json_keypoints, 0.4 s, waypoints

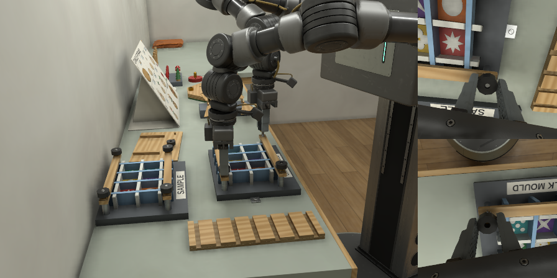R 373 -131 857, 0 0 -100, 19 98 0, 29. L 588 39 844, 0 0 -100, 45 90 0, 29. Base. Camera 982 857 1304, -37 -85 -39, -91 41 -4
{"right": {"points": [372.3, -130.7, 977.2, 367.9, -154.7, 857.2, 377.3, -106.8, 857.2]}, "left": {"points": [588.1, 38.9, 964.3, 598.8, 60.6, 844.2, 577.1, 16.8, 844.4]}, "base": [0.0, 0.0, 0.000]}

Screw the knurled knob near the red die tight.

{"right": {"points": [372.3, -128.5, 977.0, 369.1, -146.6, 857.0, 376.7, -110.4, 857.0]}, "left": {"points": [588.2, 38.8, 964.7, 596.3, 55.2, 844.7, 579.7, 21.9, 844.7]}}
